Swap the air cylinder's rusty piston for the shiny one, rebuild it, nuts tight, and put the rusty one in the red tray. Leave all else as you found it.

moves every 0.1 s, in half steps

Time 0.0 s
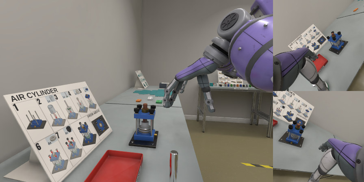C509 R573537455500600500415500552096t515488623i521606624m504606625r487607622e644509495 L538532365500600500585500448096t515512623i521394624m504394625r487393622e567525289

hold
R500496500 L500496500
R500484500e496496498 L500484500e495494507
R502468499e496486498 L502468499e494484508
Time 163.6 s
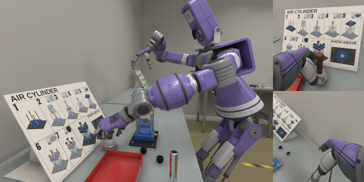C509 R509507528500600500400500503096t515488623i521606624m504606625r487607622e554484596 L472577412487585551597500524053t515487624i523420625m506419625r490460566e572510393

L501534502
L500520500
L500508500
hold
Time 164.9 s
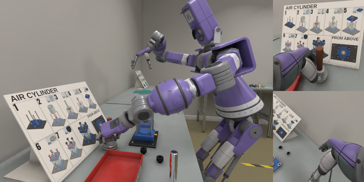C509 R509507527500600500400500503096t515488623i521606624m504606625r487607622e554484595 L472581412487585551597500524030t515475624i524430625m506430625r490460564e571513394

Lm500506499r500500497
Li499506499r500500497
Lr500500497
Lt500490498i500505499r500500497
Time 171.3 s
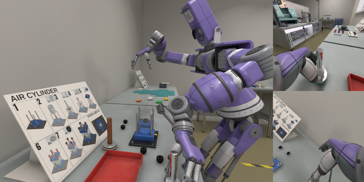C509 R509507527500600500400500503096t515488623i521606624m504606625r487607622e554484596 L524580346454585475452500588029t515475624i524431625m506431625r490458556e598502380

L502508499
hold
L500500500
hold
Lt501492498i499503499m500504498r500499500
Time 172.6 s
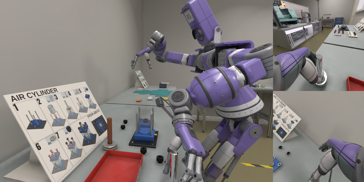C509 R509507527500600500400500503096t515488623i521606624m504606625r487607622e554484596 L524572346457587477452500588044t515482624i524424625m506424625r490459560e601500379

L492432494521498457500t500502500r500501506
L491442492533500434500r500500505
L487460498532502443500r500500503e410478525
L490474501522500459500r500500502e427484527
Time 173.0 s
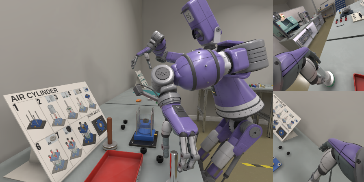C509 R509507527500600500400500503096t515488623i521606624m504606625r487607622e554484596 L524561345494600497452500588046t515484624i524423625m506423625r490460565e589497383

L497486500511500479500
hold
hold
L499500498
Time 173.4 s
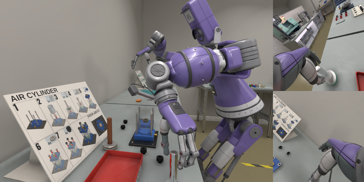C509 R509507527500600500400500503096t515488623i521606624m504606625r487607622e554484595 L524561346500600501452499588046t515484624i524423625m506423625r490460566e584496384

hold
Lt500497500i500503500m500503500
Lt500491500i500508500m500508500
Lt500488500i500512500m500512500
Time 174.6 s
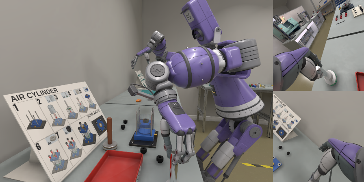C509 R509507528500600500400500503096t515488623i521606624m504606625r487607622e554484596 L524561346500600500452500588012t515467624i524441625m506441625r490460563e584496384

Lt501487496i499506499m500507498r500500497
hold
Lm500507497r500500497
Li499506498
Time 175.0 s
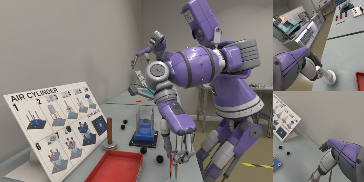C509 R509507528500600500400500503096t515488623i521606624m504606625r487607622e554484596 L524561346500600500452500588012t515468624i524441625m506441625r490460560e584496384

L500496500r500499497
L500484500
L500470506500506500500t501485495r500499498
L497452530500528500500t501483494i498508497m500508496r500499499
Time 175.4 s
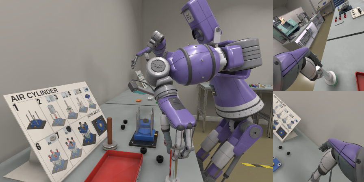C509 R509507527500600500400500503096t515488623i521606624m504606625r487607622e554484595 L524558346500600500454500589012t515468624i524441625m506441625r490458557e585496384

L492440555500550500500t501481494m500509496r500499499
L489442576500560500500t501480493i498509496r500499499
L487448591500564500500
L487452597500564500500m500510495
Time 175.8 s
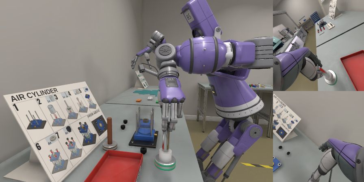C509 R509507527500600500400500503096t515488623i521606624m504606625r487607622e554484596 L521546362500600499495501600012t515467624i524441625m506441625r490457556e596495380

L487454594502562499500
L487454594502562499500
L487452597502564499500
L487452597503564500500
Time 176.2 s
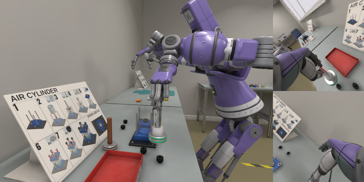C509 R509507527500600500400500503096t515488623i521606624m504606625r487607622e554484595 L518536382500600499542501591012t515467624i524441625m507441625r490457556e600494379

L487454594503562500500
L485452595502564499500
L484450597502564499500
Re498500501 L485452595503564500500e484478506
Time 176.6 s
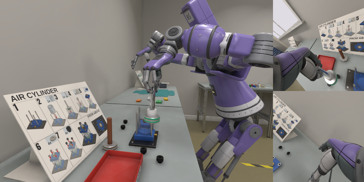C509 R509507527500600500400500503096t515488623i521606624m504606625r487607622e554484595 L515526403500600499579500561012t515468624i524441625m507441625r490457556e599493380

L487452597503564500500
L487450597501564502500
L485456595500566500500
L485470595502572499500
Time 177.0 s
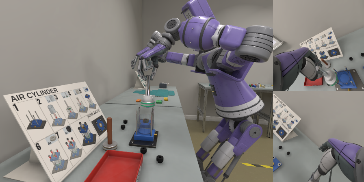C509 R509507527500600500400500503096t515488623i521606624m504606625r487607622e554484595 L512516427500600498600500509012t515467624i524441625m507441625r490457556e593488382

L486494584504574499500
L490536552503558500500e494504502
L496570517503534500500e510518494
L500566503503516500500e513518494
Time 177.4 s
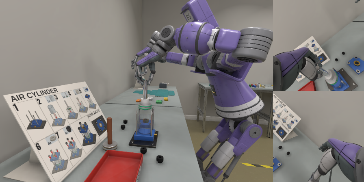C509 R509507528500600500400500503096t515488623i521606624m504606625r487607622e554484595 L511525436500600499596500472012t515468624i524441625m507441625r490457556e591488382

L502544499
L500520500
hold
hold
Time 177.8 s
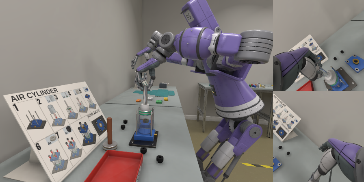C509 R509507528500600500400500503096t515488623i521606624m504606625r487607622e554484595 L510529436500600500596500472012t515468624i524441625m507441625r490457556e592490382

hold
hold
hold
hold
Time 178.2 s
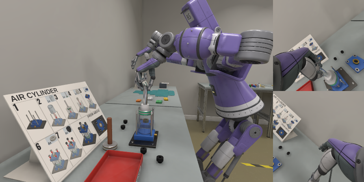C509 R509507527500600500400500503096t515488623i521606624m504606625r487607622e554484595 L510529436500600500596500472012t515468624i524441625m507441625r490457556e592490382

L500498500
L500500500
L498502501
L500506503
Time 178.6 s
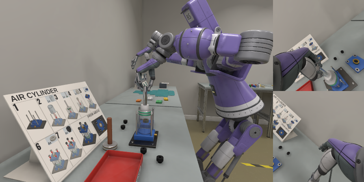C509 R509507527500600500400500503096t515488623i521606624m504606625r487607622e554484595 L510530436500600500596500472012t515468624i524441625m507441625r490457556e592490382

L501508502
L502508499
L502506499
L500506500
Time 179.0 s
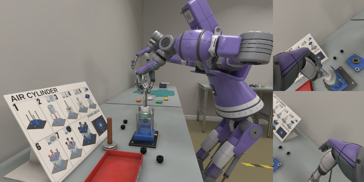C509 R509507527500600500400500503096t515488623i521606624m504606625r487607622e554484595 L510532436500600500596500472012t515468624i524441625m507441625r490457556e592491382

L500506500
L500506500
L500504500
hold
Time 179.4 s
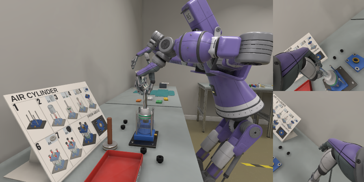C509 R509507527500600500400500503096t515488623i521606624m504606625r487607622e554484595 L510534436500600500596500472012t515468624i524441625m507441625r490457556e592491382

hold
hold
L501512502
L501528502
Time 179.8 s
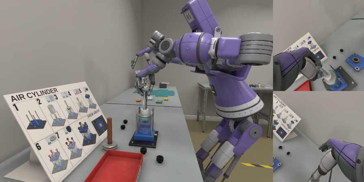C509 R509507527500600500400500503096t515488623i521606624m504606625r487607622e554484595 L510535436500600500596500472012t515468624i524441625m507441625r490457556e592491382

L500542500
L500550500
L500550500
L501542502
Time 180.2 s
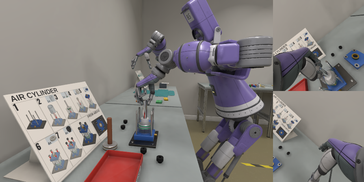C509 R509507527500600500400500503096t515488623i521606624m504606625r487607622e554484595 L510548436500600500596500472012t515468624i524441625m507441625r490457556e592494381

L501526502
L501514502
hold
hold
hold
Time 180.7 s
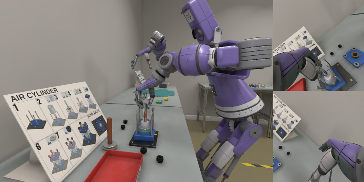C509 R509507527500600500400500503096t515488623i521606624m504606625r487607622e554484595 L510551436500600500596500472012t515468624i524441625m507441625r490457556e592495382

L500500500t501490497i499504499m499506498
L500500500500498500500t500499500i500501500m500501500
L502500499500500500500t500501500i500499500m500499500
L500502500500504500500t500501500i500498500m501498500
L499502498500502500500t500501500i500498500m500497500
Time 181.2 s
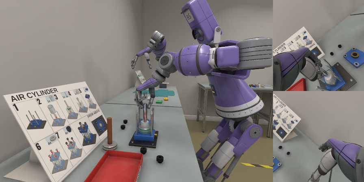C509 R509507528500600500400500503096t515488623i521606624m504606625r487607622e554484595 L510551436500600500596500471016t515470624i524440625m506439625r490457556e592495382

L499498498500496500500t500502500i500497500m500497500
L500490500t500508500i500491500m500491500r500501504
L501478502500502500500t500514500i500486500m500487500r500502506
L501462502t500516500i500483500m500483500r500503507
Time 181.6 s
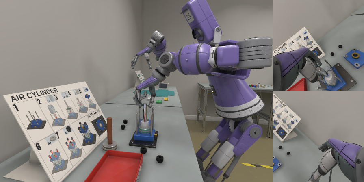C509 R509507528500600500400500503096t515488623i521606624m504606625r487607622e554484595 L510549436500600500596500472028t515476625i524433625m507432625r490458558e592495381

L501458504t500517500i500482500m500483500r500501505
L504484531499498498500t500517500i500483500m500483500r500500504
L504520563499496498500t500517500i500483500m500483500e457488514
L506546577500496500500t500517499i500484500m500483500
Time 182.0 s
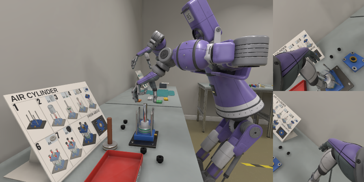C509 R509507527500600500400500503096t515488623i521606624m504606625r487607622e554485595 L511546443500600500596500473079t515501625i524407626m507407626r490460565e588493383

L508556578500496500500t500512498i500488499m500487499
L509560577500496500500
L509560577500496500500
L509562580501496502500i500499500
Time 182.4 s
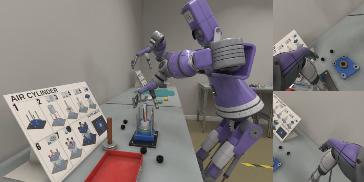C509 R509507527500600500400500503096t515488623i521606624m504606625r487607622e554485595 L512557458500600499597500476096t515512623i524395625m507394625r490460566e573495390

L508560578501496502500
L508556573500496500500e437526553
L506550564500496500500e446526553
L505538549e462524541
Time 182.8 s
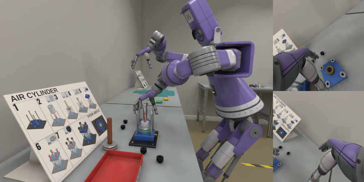C509 R509507527500600500400500503096t515488623i521606624m504606625r487607622e554484595 L514571476500600500598500479096t515513623i524396625m507394625r490460566e560501401

L505524530
L503510513
hold
hold
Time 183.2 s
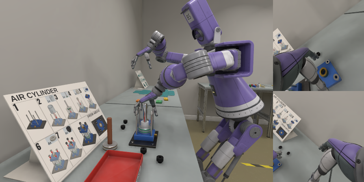C509 R509507528500600500400500503096t515488623i521606624m504606625r487607622e554485595 L515574480500600500598500479096t515513623i524396625m507394625r490460566e557504405

hold
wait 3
L497514500
L496530501
L497546503
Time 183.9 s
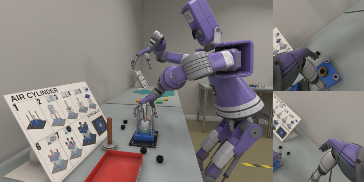C509 R509507528500600500400500503096t515488623i521606624m504606625r487607622e554485595 L514577481500600500598500479096t515513623i524396625m507394625r490460566e557505405

L498552501
L500548500e498522510
L500536500
L500518500
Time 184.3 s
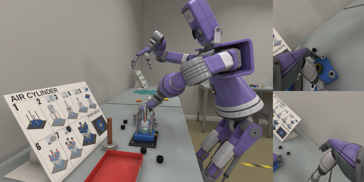C509 R509507527500600500400500503096t515488623i521606624m504606625r487607622e554484595 L514586481500600500598500479096t515513623i524396625m507394625r490460566e556510407

hold
hold
Lt500497501i500503501m500504501
Lt500492501i500508500m500510500
Lt500488501i500511500m500512500
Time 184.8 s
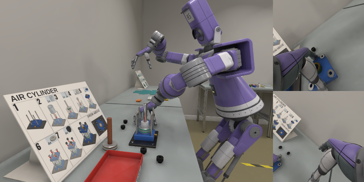C509 R509507528500600500400500503096t515488623i521606624m504606625r487607622e554484595 L514588481500600500598500479094t515509624i524400626m507399625r490460566e556511407

Lt500494501i500498500m500505500
L500500500t500498500i500498500
Lt500485502i499508501m499507500r500500499
Lt501471502i499518502m499514500r500500497
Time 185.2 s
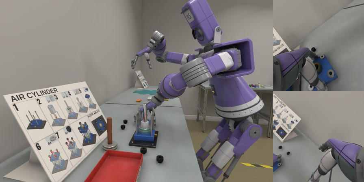C509 R509507528500600500400500503096t515488623i521606624m504606625r487607622e554484595 L514588481500600500598500479088t515505624i524401626m506403625r490460565e556511407

Lt502461500i499521501m500519499
Li499517501r500500497
Lt501462499r500500497
Li499517501
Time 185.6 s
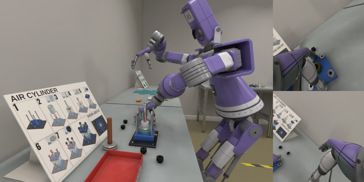C509 R509507527500600500400500503096t515488623i521606624m504606625r487607622e554484595 L514588481500600500598500479085t515503625i524404626m507404625r490459561e556511407

Lr500500497
hold
L500498500r500499497
L500488500
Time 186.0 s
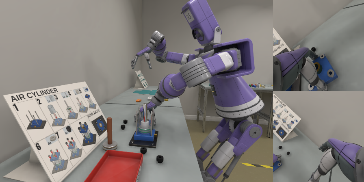C509 R509507528500600500400500503096t515488623i521606624m504606625r487607622e554484595 L514588481500600500598500479084t515503625i524404626m507404625r490459558e556511407

L499470498
L499440498m499519498r500499499
L500414497e504452486
L499402490e508440482
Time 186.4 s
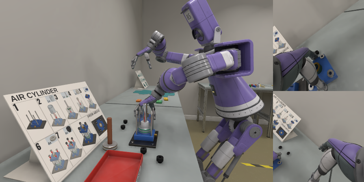C509 R509507527500600500400500503096t515488623i521606624m504606625r487607622e554484595 L514576480500600500598500479084t514503625i524404626m506404625r490458556e557505405

L498398480
L498404467
L496408456
L495418443
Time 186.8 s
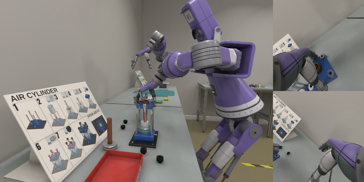C509 R509507527500600500400500503096t515488623i521606624m504606625r487607622e554484595 L514556474500600500598500479084t514503625i524404626m506404625r490458556e563494398

L493424429
L492438419e567478455
L492448412e571486456
L492454409e568496462
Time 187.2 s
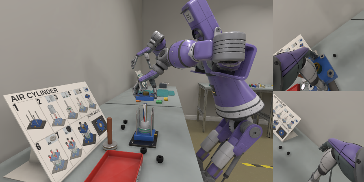C509 R509507527500600500400500503096t515488623i521606624m504606625r487607622e554484595 L512543459500600500598500479084t514503625i524404626m506404625r490458556e578490388

L490460407
L493482416500498500500
L495504427
L497520457
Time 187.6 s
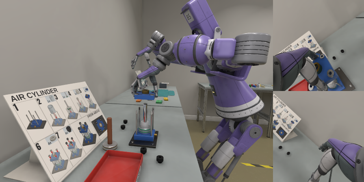C509 R509507527500600500400500503096t515488623i521606624m504606625r487607622e554485595 L511538438500600500598500480084t514503625i524404626m506404625r490458556e591492382

L498524486
L499514498
hold
hold
hold
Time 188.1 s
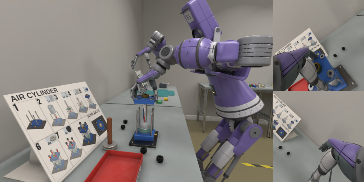C509 R509507528500600500400500503096t515488623i521606624m504606625r487607622e554485595 L510542436500600500598500480084t514503625i524404626m506404625r490458556e592493382

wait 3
L500498500
L501500502
L500504503
L498506501
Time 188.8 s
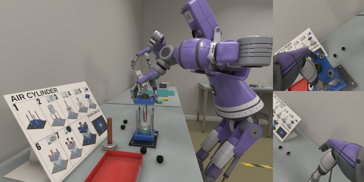C509 R509507527500600500400500503096t515488623i521606624m504606625r487607622e554485595 L510542436500600500598500480084t514503625i524404626m506404625r490458556e592493382

L500508500
L502508499
L502508499
L500508500
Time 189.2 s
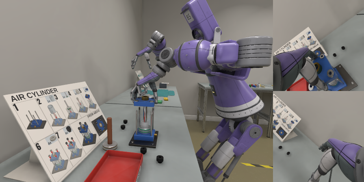C509 R509507527500600500400500503096t515488623i521606624m504606625r487607622e554485595 L510545436500600500598500480084t514503625i524404626m506404625r490458556e592494382

L500508500
L500508500
L500508500
L500508500
